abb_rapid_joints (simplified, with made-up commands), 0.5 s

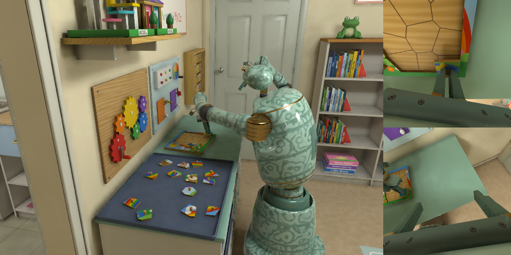R joints 100 95 -22 131 157 -132 88, 391 -397 297, 56 0 -83, 1 -100 0, 110. L joints 113 -16 -92 47 151 -125 98, 527 -107 55, -30 6 -95, -19 -98 0, 9. Torso joints 128. Base. Camera -98 1433 686, 41 -85 -34, -90 -43 -1
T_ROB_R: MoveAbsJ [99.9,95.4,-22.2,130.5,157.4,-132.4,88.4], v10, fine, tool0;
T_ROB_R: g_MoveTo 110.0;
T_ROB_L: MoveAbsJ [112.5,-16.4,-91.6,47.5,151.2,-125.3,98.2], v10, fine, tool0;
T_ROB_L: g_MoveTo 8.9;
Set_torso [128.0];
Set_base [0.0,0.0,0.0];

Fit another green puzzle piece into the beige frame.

T_ROB_R: MoveAbsJ [99.9,95.4,-22.2,130.5,157.3,-132.4,88.3], v10, fine, tool0;
T_ROB_L: MoveAbsJ [112.1,-16.0,-91.4,48.1,150.1,-124.4,98.1], v10, fine, tool0;
T_ROB_L: g_MoveTo 0.2;
Set_base [0.3,-0.1,0.0];
